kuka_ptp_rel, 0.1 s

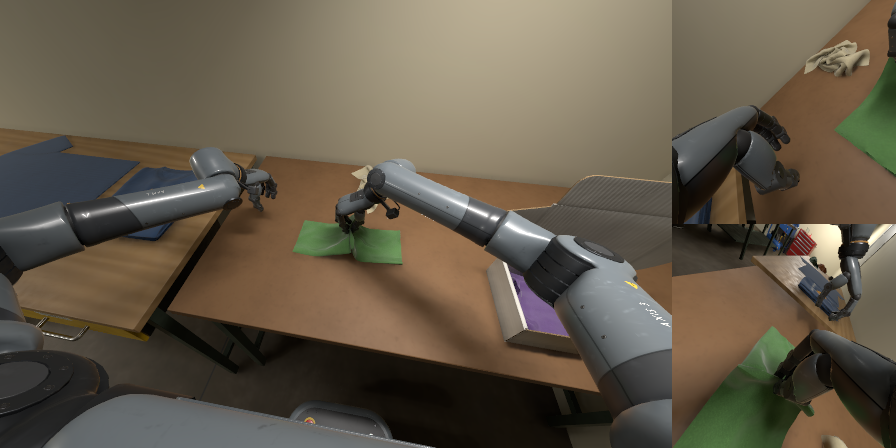R joints 62 30 -63 78 92 -58 -42, 591 43 76, 1 0 -100, -2 100 0, 0, tips 17 36 124, 24 52 125, 6 52 125, -13 48 121. L joints 41 77 -58 106 53 -41 41, 627 304 117, 4 -1 -100, -98 20 -4, 40, tips 17 -19 123, 26 -75 125, 6 -75 125, -15 -75 121. Torso joints 713. Base. Head 9 49. Camera 127 12 625, 65 10 -75, 15 -99 0

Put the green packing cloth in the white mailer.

R: PTP_REL {A1 1.46, A2 1.35, A3 -0.49, A4 1.64, A5 1.22, A6 -0.13, A7 1.26}
L: PTP_REL {A1 -0.02, A2 0.06, A3 0.02, A4 0.08, A5 -0.02, A6 0.00, A7 0.04}
L: GRIP(40.1)
